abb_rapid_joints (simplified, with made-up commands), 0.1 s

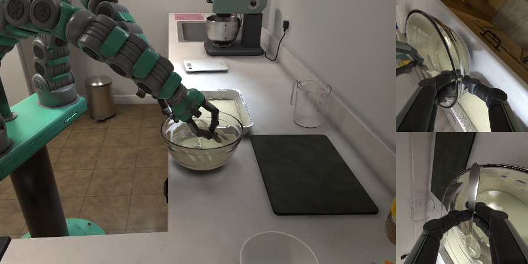R joints 21 12 -15 17 63 15 109, 845 -147 130, 61 33 -72, -53 -51 -68, 0, tips 0 8 133, 12 14 148, -12 15 148. L joints -20 8 -1 26 22 4 -33, 701 -59 96, 60 -29 -75, -59 47 -66, 0, tips 0 8 144, 12 -9 147, -12 -9 146. Camera 996 -954 597, -21 84 -51, 97 25 2
T_ROB_R: MoveAbsJ [21.4,11.7,-14.5,17.2,62.8,14.8,108.8], v10, fine, tool0;
T_ROB_R: g_MoveTo 0.0;
T_ROB_R: Set_thumb [0.0,7.8,133.2];
T_ROB_R: Set_index [11.5,14.5,147.7];
T_ROB_R: Set_middle [-11.5,15.3,147.7];
T_ROB_L: MoveAbsJ [-20.5,7.5,-1.1,25.9,21.7,4.3,-33.0], v10, fine, tool0;
T_ROB_L: g_MoveTo 0.5;
T_ROB_L: Set_thumb [0.0,8.3,144.4];
T_ROB_L: Set_index [11.5,-9.2,146.5];
T_ROB_L: Set_middle [-11.5,-9.3,146.5];

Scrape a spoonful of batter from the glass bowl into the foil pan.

T_ROB_R: MoveAbsJ [24.1,13.6,-13.9,13.4,59.2,18.9,117.7], v200, fine, tool0;
T_ROB_R: Set_thumb [0.0,12.2,132.0];
T_ROB_R: Set_index [11.5,1.6,143.3];
T_ROB_R: Set_middle [-11.5,0.6,141.2];
T_ROB_L: MoveAbsJ [-20.6,7.4,-0.8,26.0,21.6,4.0,-33.2], v20, fine, tool0;
T_ROB_L: g_MoveTo 0.0;
T_ROB_L: Set_thumb [0.0,-7.4,138.0];
T_ROB_L: Set_index [11.5,16.0,132.2];
T_ROB_L: Set_middle [-11.5,17.6,128.8];
